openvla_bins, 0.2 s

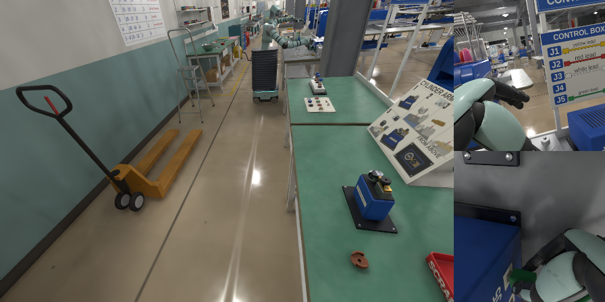R 1256 -1513 2758, 82 -39 42, 7 80 60, 2, tips 12 29 104, 13 51 105, 6 38 53. L 1172 -1999 2973, 30 94 -13, -89 33 31, 81, tips 13 10 103, 18 -89 104, 3 -90 105. Base. Camera 600, -11 -80 -59

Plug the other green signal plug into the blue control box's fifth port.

132 128 126 128 128 128 0 128 128 128 128 128 128 128 128 128 128 128 128 128 128 128 255 128 128 128 128 128 128 128 128 128 128 128 128
